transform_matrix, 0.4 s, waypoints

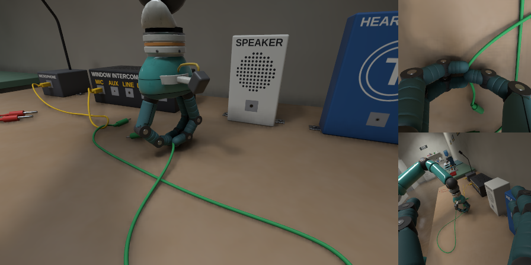R 482 -215 343, 19 98 -7, 94 -20 -29, 126, tips 0 -75 146, 12 74 147, -12 74 147. L 450 200 10, -1 0 -100, -89 45 0, 0, tips 0 8 129, 12 -3 130, -12 -3 130. Base. Head 23 24. Camera 187 36 170, 84 35 -41, 39 -92 0
right matrix: 0.299 0.935 0.190 0.482 0.010 -0.202 0.979 -0.215 0.954 -0.291 -0.069 0.343; gripper: 0.126; thumb: 0.000 -0.075 0.146; index: 0.012 0.074 0.147; middle: -0.012 0.074 0.147
left matrix: -0.447 -0.895 -0.007 0.450 -0.895 0.447 -0.004 0.200 0.007 0.004 -1.000 0.010; gripper: 0.000; thumb: 0.000 0.008 0.129; index: 0.012 -0.003 0.130; middle: -0.012 -0.003 0.130
base: 0.000 0.000 0.000
head: 0.399 0.419

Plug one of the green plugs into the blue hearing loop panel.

right matrix: 0.299 0.935 0.190 0.482 0.009 -0.202 0.979 -0.215 0.954 -0.291 -0.069 0.343
left matrix: -0.447 -0.894 -0.007 0.438 -0.894 0.447 -0.005 0.164 0.008 0.004 -1.000 0.007; thumb: 0.000 -0.004 0.121; index: 0.012 0.006 0.124; middle: -0.012 0.006 0.124
